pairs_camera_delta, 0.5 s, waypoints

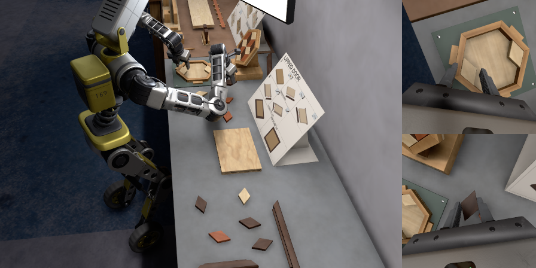R 140 -265 1695, 31 47 83, 67 51 -54, 37. L -96 -363 1853, 17 42 89, 90 29 -31, 51. Base. Camera 1897, 0 -73 -69

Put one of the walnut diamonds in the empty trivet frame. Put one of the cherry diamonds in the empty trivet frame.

R: position x=-81 y=-64 z=+70 rotation rx=+0.0 ry=-6.9 rz=-6.5 grip=-6 | L: position x=-49 y=-107 z=+37 rotation rx=+0.4 ry=+4.2 rz=+3.9 | base forward=+0 left=+0 turn_left=+0.0
